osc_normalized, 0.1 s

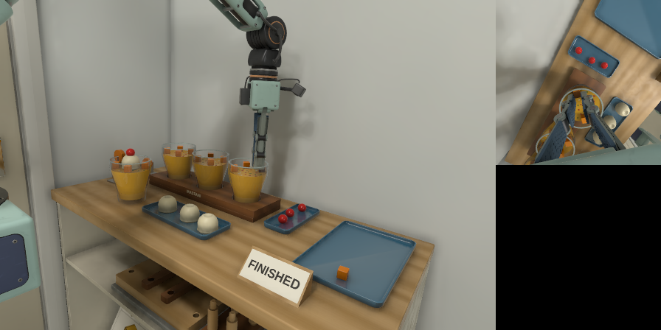R 595 -18 125, 1 0 -100, -70 -71 -1, 15. Base. Camera -2 -445 298, 77 59 -25, 62 -78 6

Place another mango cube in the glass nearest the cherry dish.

[0.000, 0.000, 0.000, 0.000, 0.000, 0.000, 0.57, 0.000, 0.000, 0.000]
